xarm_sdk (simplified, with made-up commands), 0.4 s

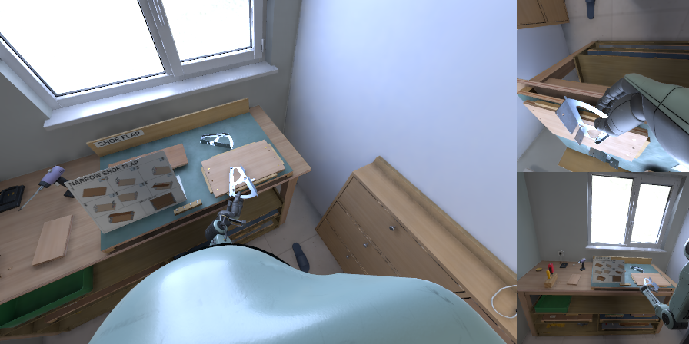R 573 -156 66, 79 -61 1, 0 0 -100, 11, tips 20 41 149, 31 70 150, 8 71 150, -13 48 80. Base. Head -26 54. Camera 96 -32 933, 53 -26 -80, -44 -90 0
arm.set_servo_cartesian([572.8, -155.8, 66.3, -89.7, 0.0, -127.8])
arm.set_gripper_position(81)
arm.move_thumb(19.8, 40.8, 148.7)
arm.move_index(31.2, 70.5, 150.3)
arm.move_middle(7.8, 71.4, 149.8)
arm.move_ring(-13.3, 48.1, 79.9)
base.move(0.0, 0.0, 0.0)
head.move(-26.1, 53.6)

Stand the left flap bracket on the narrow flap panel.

arm.set_gripper_position(6)
arm.move_thumb(19.4, 47.6, 148.8)
arm.move_index(30.2, 69.6, 150.4)
arm.move_middle(7.8, 63.2, 150.0)
arm.move_ring(-13.3, 48.1, 80.2)
base.move(0.1, 0.0, 0.0)
